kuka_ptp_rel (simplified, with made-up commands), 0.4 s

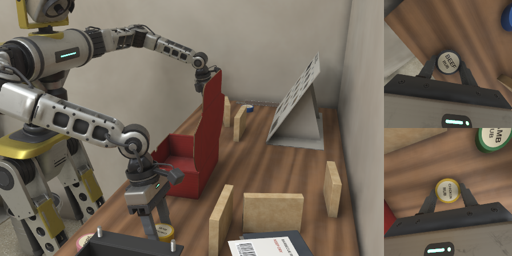R joints 94 49 -117 73 94 -55 25, 566 -355 18, 25 0 -97, 0 -100 0, 54. L joints 102 88 -122 81 83 -59 42, 381 612 14, 18 18 -97, 71 -70 0, 54. Torso joints 423. Base. Camera 869 -1007 515, -31 89 -34, 94 33 0

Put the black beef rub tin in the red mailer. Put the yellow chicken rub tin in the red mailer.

R: PTP_REL {A1 8.77, A2 0.34, A3 -1.12, A4 9.24, A5 -0.35, A6 -5.94, A7 7.78}
R: GRIP(44.4)
L: PTP_REL {A1 5.17, A2 5.58, A3 6.47, A4 13.63, A5 -6.15, A6 -11.24, A7 0.88}
L: GRIP(44.4)
SET_torso({t1 1.0})
SET_base({forward 0.2, left -0.1, turn_left -0.04})
